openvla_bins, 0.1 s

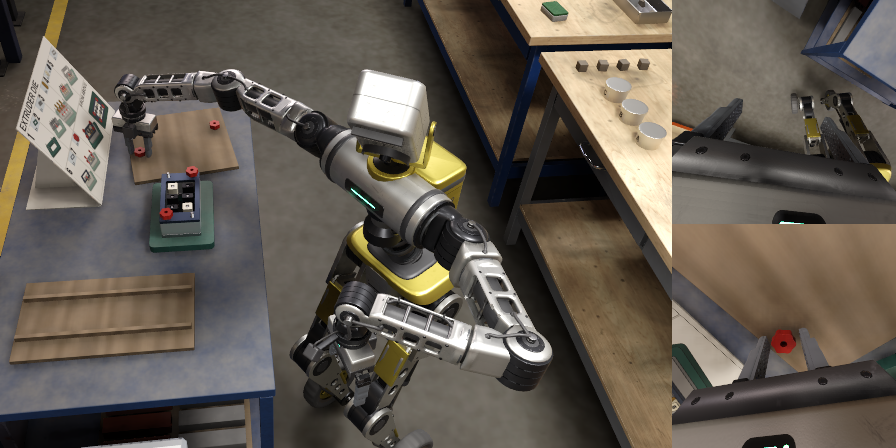R -555 -207 1988, -6 71 71, 98 19 -11, 42. L 20 284 1330, -6 71 70, -38 -67 64, 110. Base. Camera 1320, 6 -71 -71

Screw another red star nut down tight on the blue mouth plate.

128 128 128 128 128 128 5 128 128 128 128 128 128 254 128 128 128
